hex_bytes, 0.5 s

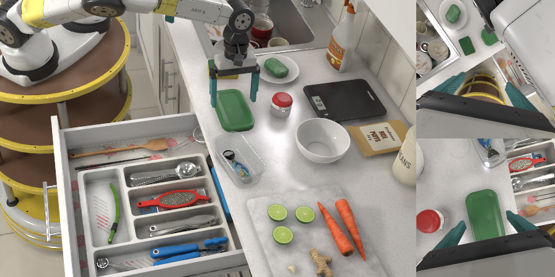R 141 1061 1176, 5 98 -17, -96 0 -26, 110. L -20 831 1287, 0 100 0, -51 0 -86, 110. Camera 1254, 5 72 69, 100 -6 0

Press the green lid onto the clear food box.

7E57FD81C7F780C8030088007FC8008008007FF000
